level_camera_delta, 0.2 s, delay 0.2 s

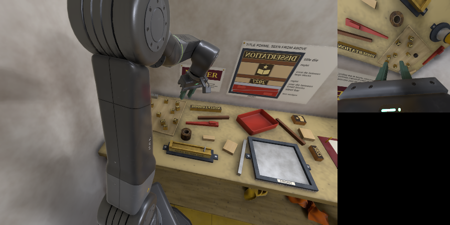R 78 424 566, -22 94 25, -90 -9 -43, 32. Camera 604, 0 68 73, 100 0 0

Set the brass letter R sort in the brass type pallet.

R480570572477498481500
